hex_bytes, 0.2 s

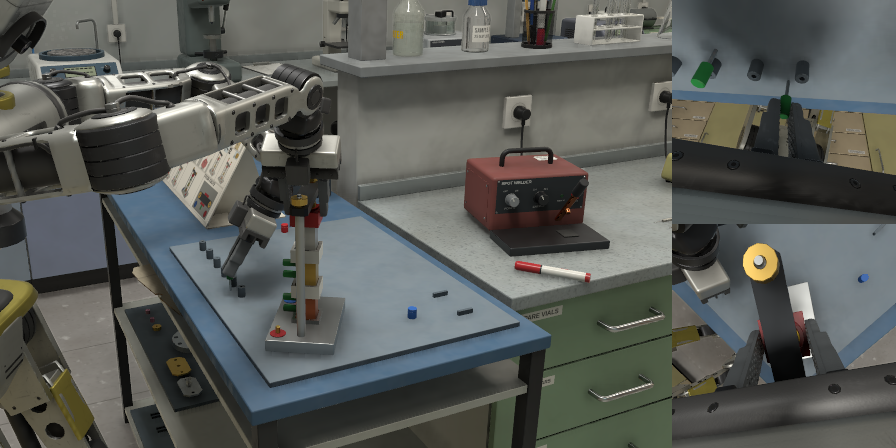R -45 385 1128, 5 92 38, 99 0 -12, 44. L -186 544 1260, -49 87 -9, 19 0 -98, 10. Base. Camera 607, 0 34 94, 100 0 0

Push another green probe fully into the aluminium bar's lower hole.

800800800800800800AEB7A48077548098657FAF16800800800
